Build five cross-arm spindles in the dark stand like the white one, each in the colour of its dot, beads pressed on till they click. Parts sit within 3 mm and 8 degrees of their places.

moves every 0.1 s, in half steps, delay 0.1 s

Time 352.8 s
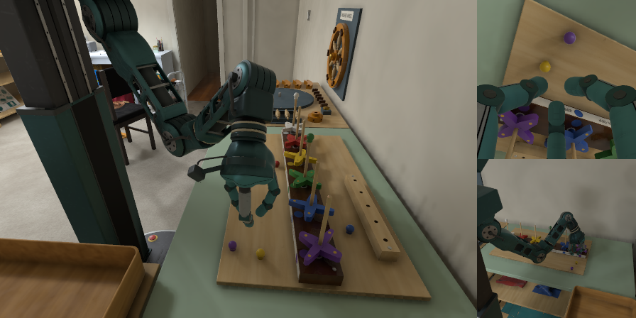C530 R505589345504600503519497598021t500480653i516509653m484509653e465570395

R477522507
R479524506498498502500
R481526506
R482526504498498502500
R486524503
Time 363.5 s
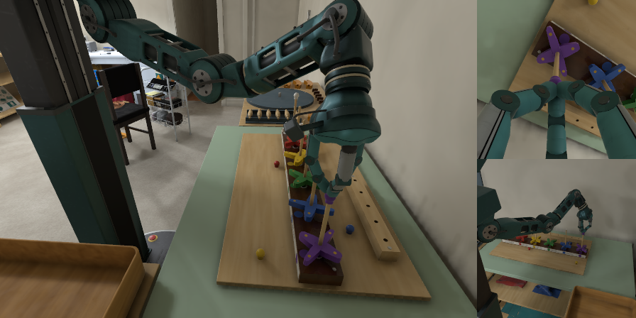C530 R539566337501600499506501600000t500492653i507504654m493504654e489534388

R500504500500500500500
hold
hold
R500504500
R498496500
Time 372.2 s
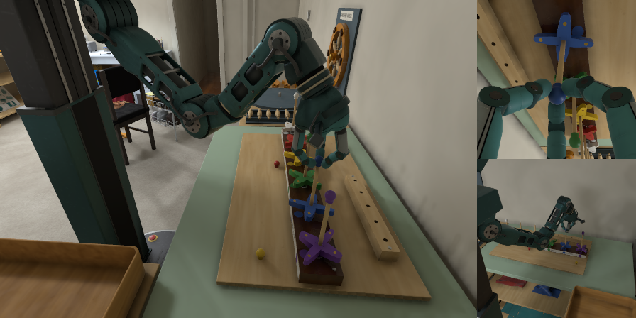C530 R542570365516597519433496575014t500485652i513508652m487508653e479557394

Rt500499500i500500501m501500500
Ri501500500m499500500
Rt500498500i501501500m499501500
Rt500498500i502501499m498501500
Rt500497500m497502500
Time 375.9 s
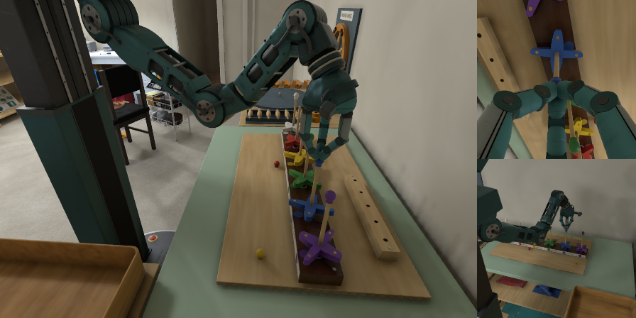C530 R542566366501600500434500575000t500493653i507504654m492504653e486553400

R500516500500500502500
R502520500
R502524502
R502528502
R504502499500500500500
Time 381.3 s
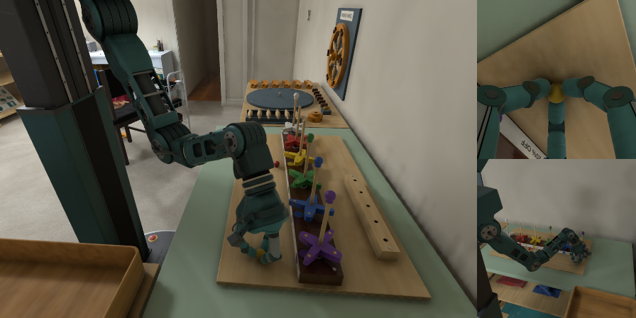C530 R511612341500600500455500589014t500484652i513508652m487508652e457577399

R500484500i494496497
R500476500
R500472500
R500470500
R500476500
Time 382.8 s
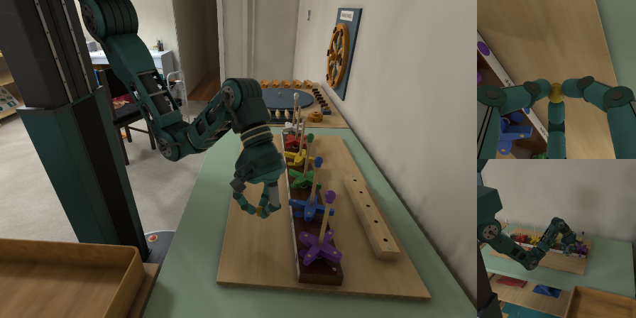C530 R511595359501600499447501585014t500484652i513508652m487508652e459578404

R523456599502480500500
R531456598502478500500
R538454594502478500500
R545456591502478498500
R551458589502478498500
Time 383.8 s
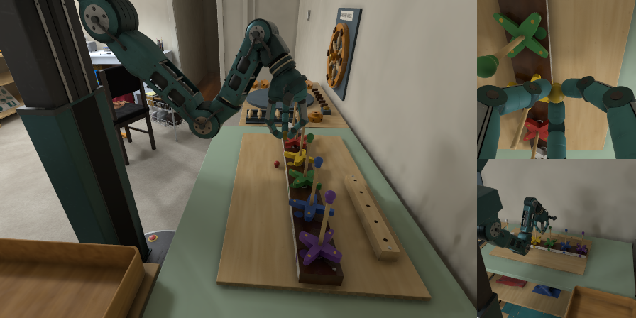C530 R532572407504600501419502559014t500484652i513508652m487508652e478569423

R563468567500484502500i494495497m506495497
R550478553502488502500i494495497m506495497
R534488536502492500500i494495497m506495497
R518496517i494495497m506495497
R505498505i494495497m506495497
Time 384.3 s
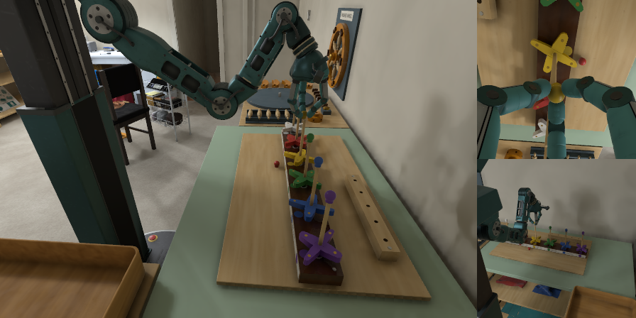C530 R546566423502600502413500549014t500484652i513508652m487508652e488559431

Ri494495497m506495497
Ri494495497m506495497
R500502500i494495497m506495497
R500506500502500502500i494495496m506495496
R498510498503500504500i494494496m506495496
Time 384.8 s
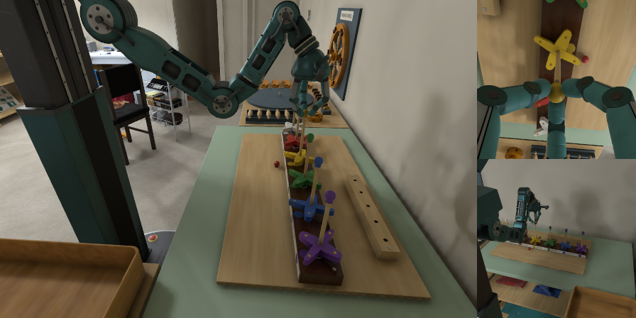C530 R547565423502600502412501548014t500484652i513508652m487508652e488559431

R498512498503500505500i494494496m506495496
R500510498i495495497m506495497
R500510500i495495497m506495497
R500510500i495494497m506495497
R500510500i495494497m506495497
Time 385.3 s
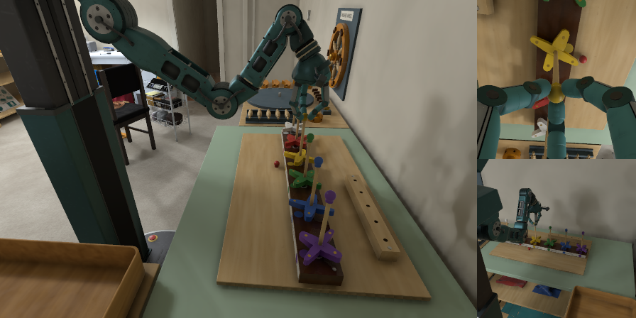C530 R546568423499600504412497548014t500484652i513507652m487508652e488560430

R500510500i495494497m506495497
R500510500i495494497m506495497
Ri495494497m506495497
Ri495494497m506495497
Ri495494497m506495497
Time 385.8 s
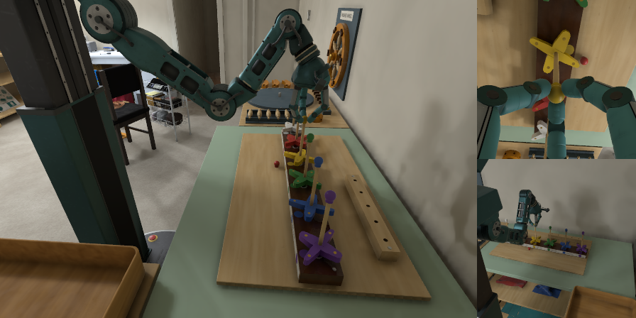C530 R547570423500600504412498548014t500485652i513507652m487508652e487561430

Ri495494497m506495497
Rt500503499i497497498m503497498
Rt500501500i499500500m501500500
Rt500499500i501500500m499500500
Rt500498500i501501500m499501500
Rt500498500i502501500m498501500
hold
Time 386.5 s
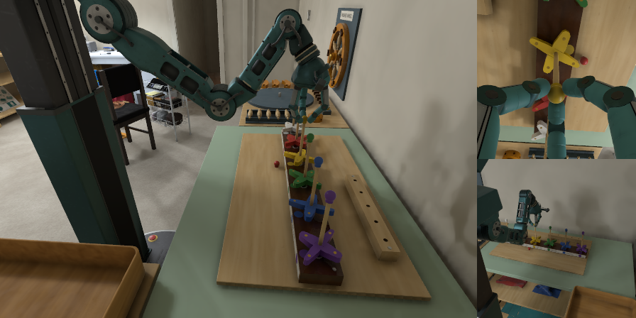C530 R547570423500600504412497548017t500483652i514508652m485508652e487561430

R500496500
R500484500i501501500m499501500
R500474500498500498500t500504500i496498500m504497500
R500472500494500499500
R502480502492500500500
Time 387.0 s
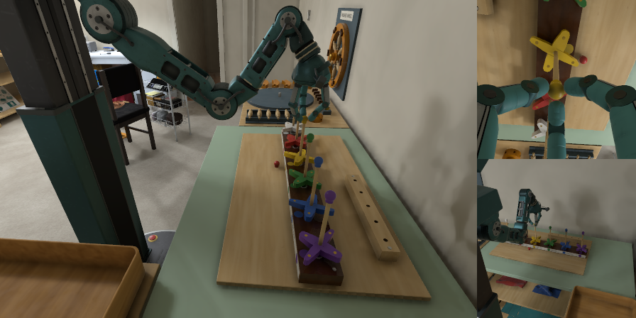C530 R547568423500600504412498548019t500482652i515509652m484509653e488560430

Rt500504500i496498500m505497499
R500498500t500504501i496498501m505497500
Ri496498500
Rt500504500i495497500m504498500
Rt500506500i495497500m505497500
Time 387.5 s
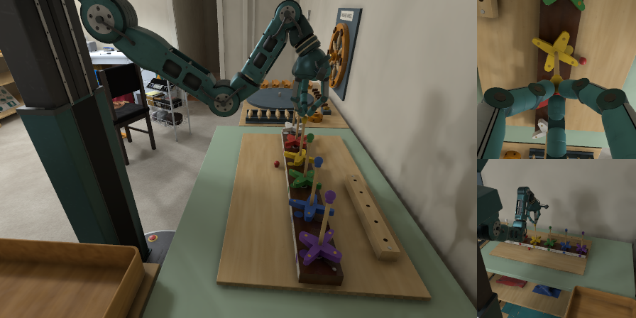C530 R547565423500600500412500548005t500489653i509505653m491505653e489558432

hold
R500502500t500505498i494496497m506496497
R500506500t500506497i493496496m507496496
R500510500i493496496m507496496
R500512500i493496496m507496496
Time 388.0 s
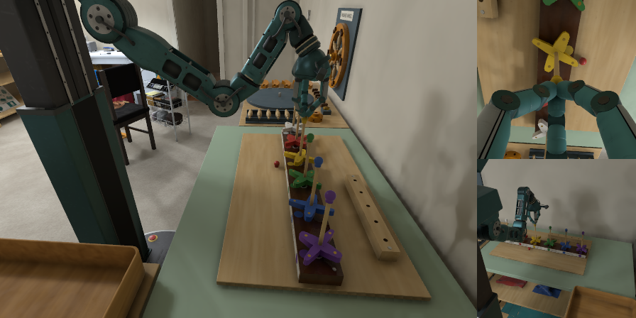C530 R547566423500600500412500548000t500492653i507504654m493504654e489558432

R500512500t500508496i490494494m510494494
R500516500
R500520500
R500524500
R502528500
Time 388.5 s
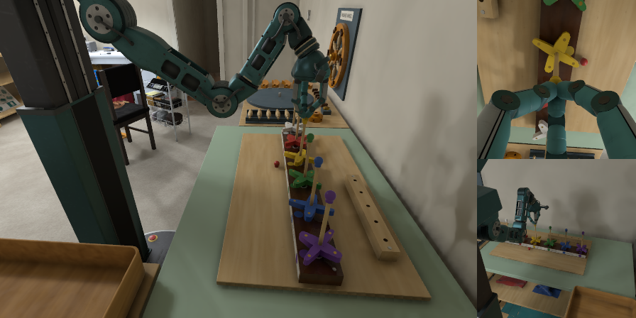C530 R547566423501600500412501548000t500493653i507504653m493504653e488559432

R502532500
R504502499500500502500
Ri490494495
Rm510494495
hold
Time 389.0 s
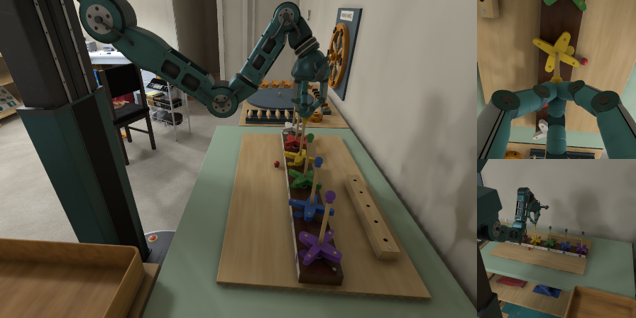C530 R547566423501600500412501548000t500493653i507504653m494504653e489559432

hold
R498504500
R500504500
R498496500498500502500
R494488501
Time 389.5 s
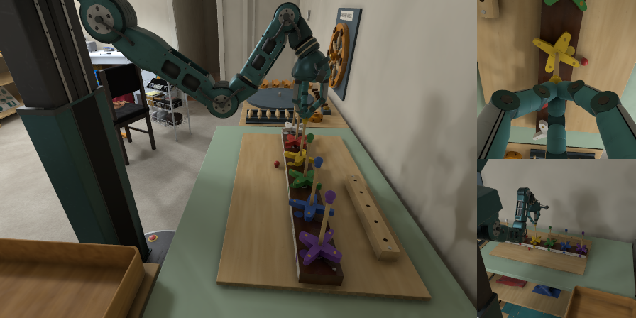C530 R547566423501600500412501548000t500493653i507504654m494504654e488559432

R496486503i490494494
Rt500509496i489493493m511493493
Rt500510495i488493492m513493492
Ri487492492m514492492
R500498500t500511494i486492491m514492491
R490488502500500490500t500507495i490494493m510494493
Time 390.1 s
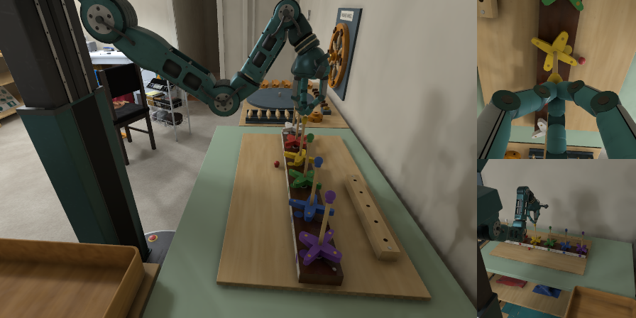C530 R546564424500600500412500548000t500493653i506504653m494504653e489558432

R475478505499502476500t500497498i500500497m500500497
R443490512500504469500t500489499i509505499m491505499
R416510517502508469500t500488500i511506500m489506500
R408534521507512476500t500491501
R417550523511518485500i505503501
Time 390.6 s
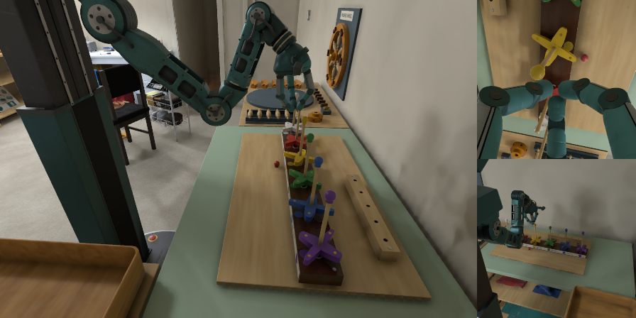C530 R537563426520598500416517551012t500484652i512507652m488507652e481568434

R449562521513524501500m498501500
R485566515513528514500
R510566510515528521500
R520566506513530522500
R519566502512532518500
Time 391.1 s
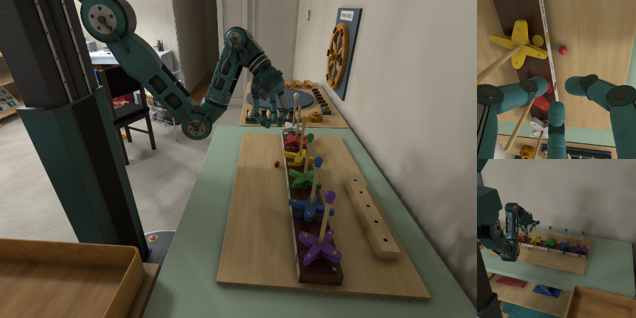C530 R526578430519598506428510569022t500480653i517510653m483510653e467578436

R517570503511532514500
R513576501512532508500
R511582502511532502500
R506574501508526498500
R502558500506520499500
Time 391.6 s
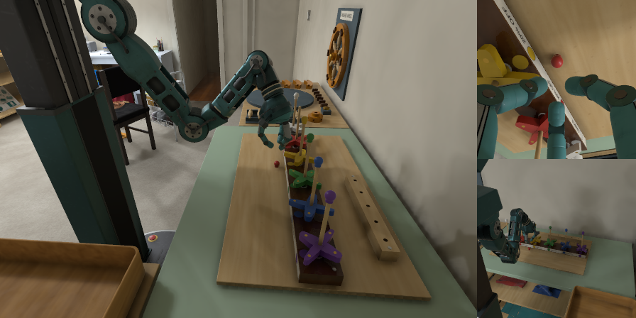C530 R530597431511599512451494587022t500480653i517510653m483510653e464581435

R500534500
R500514500
R500502500500500498500
hold
hold
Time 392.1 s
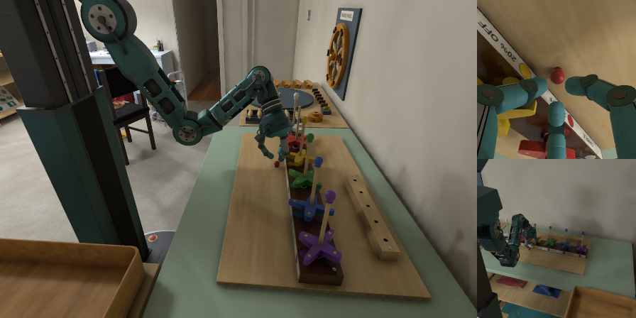C530 R530605431513598514459492591022t500480653i517510653m483510653e460583435

R500512502
R500528502
R498532500
R498526500
R500518500500502498500
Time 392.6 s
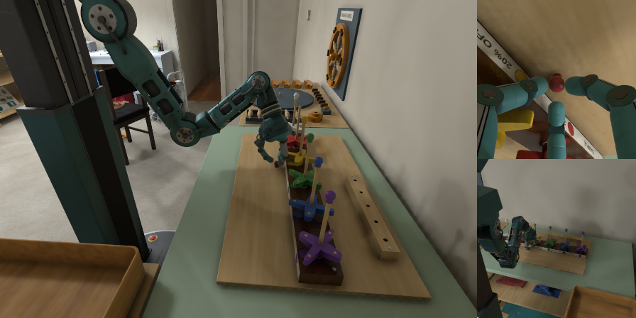C530 R530609432513598514459493591022t500480653i517510653m483510653e458584435

R500512500
R500506500
hold
hold
Rt500502500i498499500m502499500
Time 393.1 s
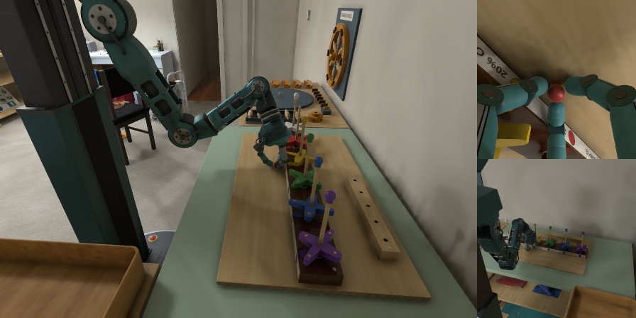C530 R530612432514598514459493591022t500480653i517510653m483510653e456585435

Rt500505500i495497500m504497500
Rt500505500
Rt500505500i495497500m505497500
Rt500502499i497498498m503498498
Rt500505497i493496496m507496496
Rt500507496i491495494m509495494
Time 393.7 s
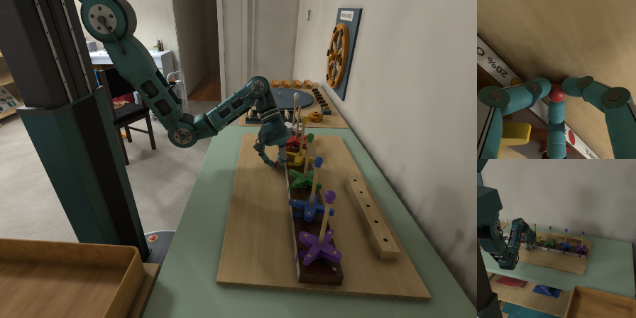C530 R530612431514598514459493591015t500484653i514508653m486508653e456584435

R500496500m508495495
R500490500t500506497
R500482500
R500476500
R500472500
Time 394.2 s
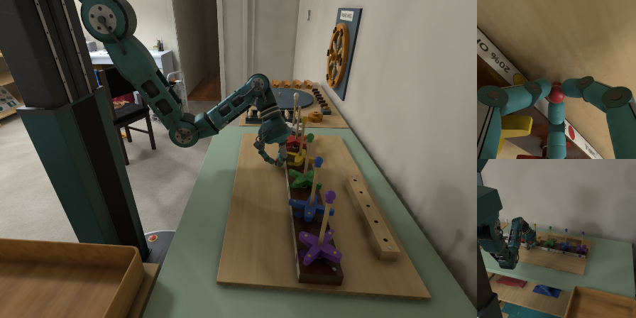C530 R530610432514598514459493591014t500485652i513507652m487508652e457584435

R500470500
R500478500
hold
hold
hold
R500474500
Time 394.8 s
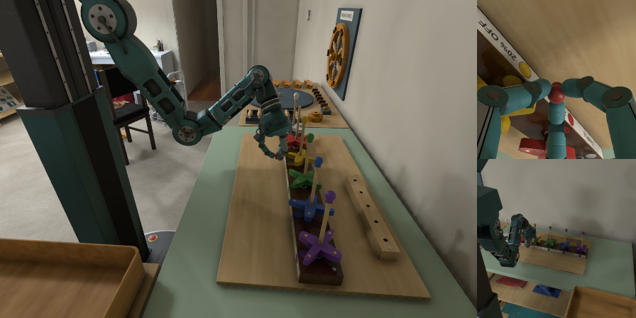C530 R530605432514598514459493591014t500485652i513507652m487508652e460583435

R500444500500498498500
R500418502500494492500
R503408505499490486500
R511410514499480484500
R521422522499470486500
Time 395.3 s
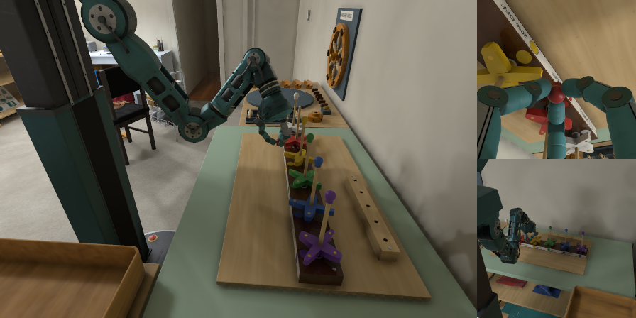C530 R531590432519597514456496590014t500485652i513507652m487508652e465580436

R531436530500464492500
R536446537500464498500
R541456541499464504500
R542460544500464508500
R545462548500464508500
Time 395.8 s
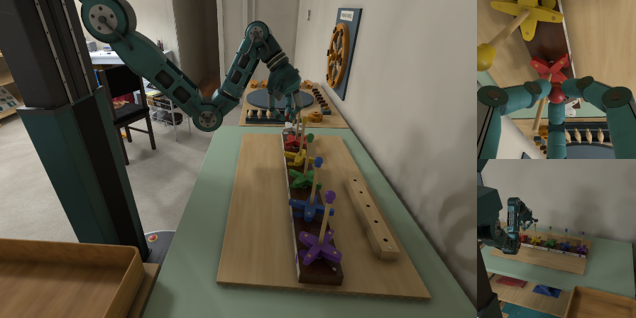C530 R538573440519596519431499572014t500485652i513507652m487508652e477571438

R545464548499466506500
R539474539500474502500
R528484529502482500500
R513492516
hold
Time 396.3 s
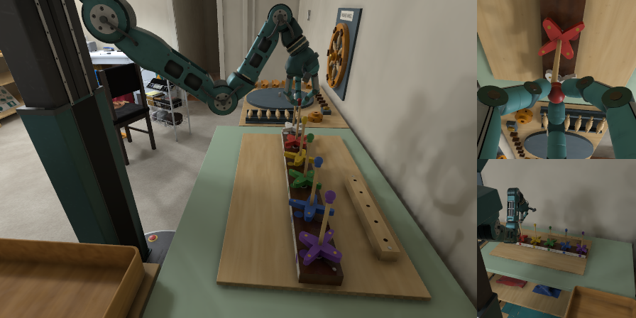C530 R548566451508597522415495552014t500485652i513507652m487508652e487560441

R500500500
hold
hold
R500504498502500498500
R502508498505500495500
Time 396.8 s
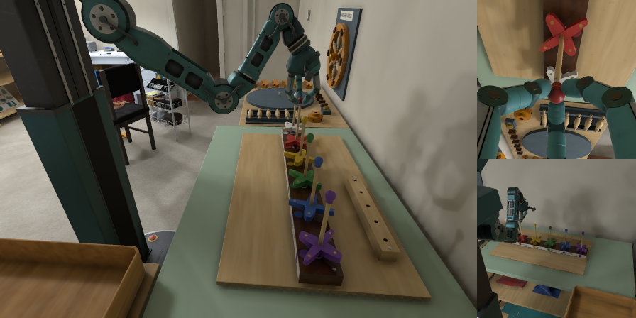C530 R549565452509597523414496551014t500485652i513507652m487508652e487560442

R502512498
R500512498
R500512500
R500510500i493495497m507495497
R500512500
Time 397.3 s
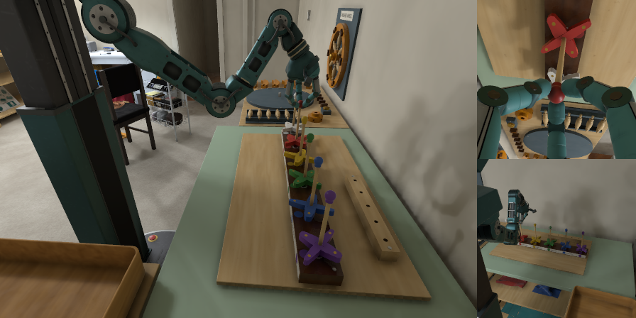C530 R549568452511596525414496551014t500485652i513507652m487508652e485562440

R500512500
hold
R500504500
hold
hold
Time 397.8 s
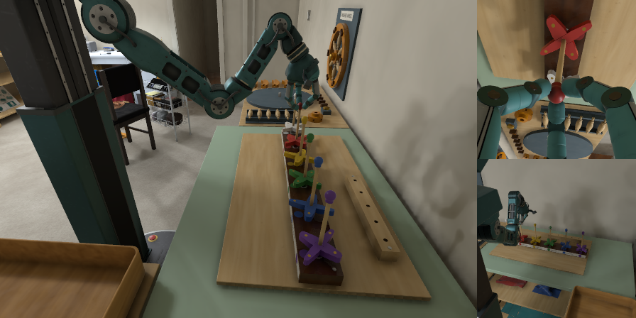C530 R549570452511596525414496551014t500485652i513507652m486508652e484563440

R500502500m507495496
Rt500503498i497498498m503498498
Rt500499500i500500501m500500501
Ri501501500m499501500
Rt500498500i502501500m499501500
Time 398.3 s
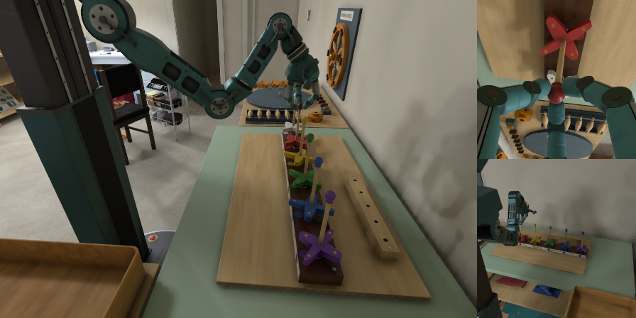C530 R549570452511596525414496551016t500484652i514508653m485508653e484563440

Rt500498500i502501499m498501499
Rt500498500
Ri502501500
Rt500499500
R500490500
R500476500
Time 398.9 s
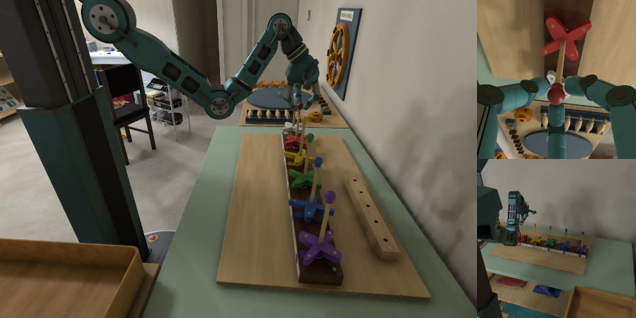C530 R549570452511596525414496551021t500481652i516509652m484509652e484563440

R500474502491500504500
R501482504477500509500
R502490508468500515500
R504492507464500516500
R501494506474500512500
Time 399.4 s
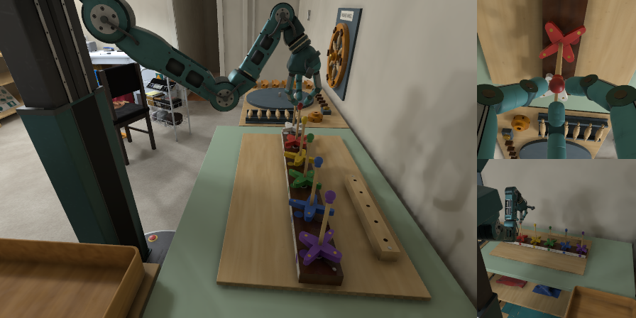C530 R549566452505599512414498551022t500481652i517510652m483510652e488558445

R500498502487500505500
hold
R500500498i499500500
Rt500504500i496497500m503498500
hold
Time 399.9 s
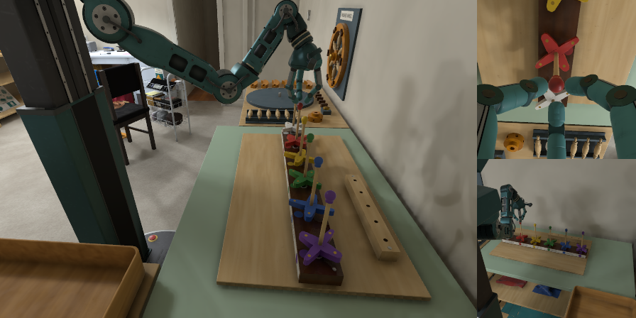C530 R549565452500600500414500552022t500481652i517510652m483510652e489555450

Rt500504500i495497500m504498500
Rt500504500i495497500m504498500
Rt500504500i495497500m504498500
Rt500504500i495497499m504498500
Rt500504500i495497499m504498500
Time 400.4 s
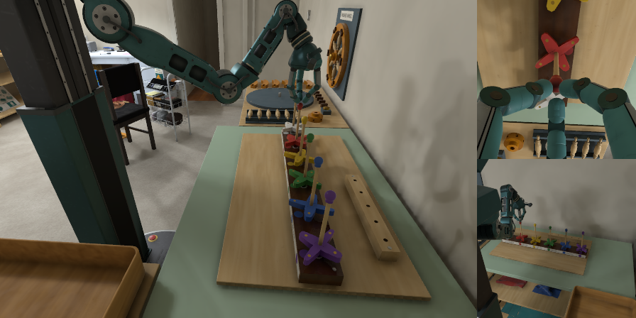C530 R549565452500600500414500552009t500487652i510506653m488507652e489555450

Rt500504500i495497500m504498500
Rt500504500m504498500
Rt500505500m504497500
Rt500501499i497498498m502499499
Rt500505498i493496496m506497497
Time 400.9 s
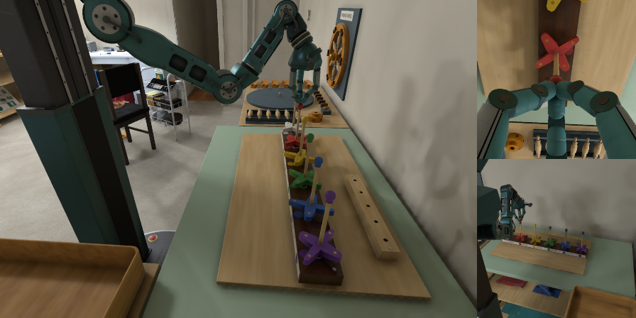C530 R549565452500600500414500552000t500491653i506504654m492505654e489555450

Rm506496496
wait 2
R500502500
R500506500
R500510500
R500512500
R500512500t500507496i490494494m509495495
